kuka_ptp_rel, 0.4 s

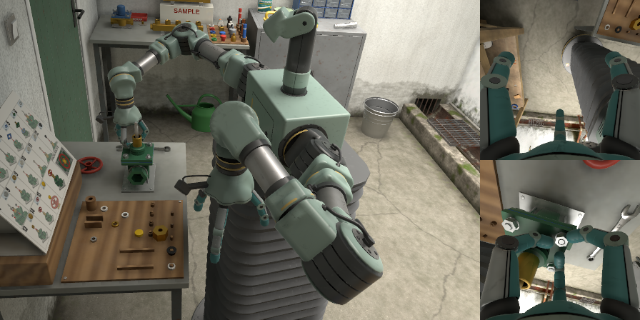R joints 104 71 -122 104 -107 83 -59, 411 -416 113, -6 10 -99, -43 -90 -6, 26, tips 0 -20 132, 24 5 133, -16 8 132. L joints 120 68 -81 137 -104 134 -36, 280 299 365, 0 0 -100, 50 -87 0, 142, tips 0 82 147, 71 -41 147, -71 -41 147. Torso joints 408. Base. Camera 488 889 967, -29 -77 -57, -95 30 9

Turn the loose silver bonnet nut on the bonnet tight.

R: PTP_REL {A1 -1.10, A2 -7.02, A3 -0.49, A4 -7.24, A5 4.55, A6 -2.16, A7 -0.72}
R: GRIP(22.2)
R: SET_thumb({thumb_x 0.0, thumb_y 1.2, thumb_z 0.0})
R: SET_index({index_x 0.1, index_y 0.9, index_z 0.1})
R: SET_middle({middle_x 0.4, middle_y 1.3, middle_z -0.2})
L: PTP_REL {A1 -0.30, A2 -0.15, A3 -0.50, A4 -0.61, A5 -0.57, A6 -0.09, A7 -0.55}
SET_base({forward -0.6, left 0.4, turn_left -0.07})
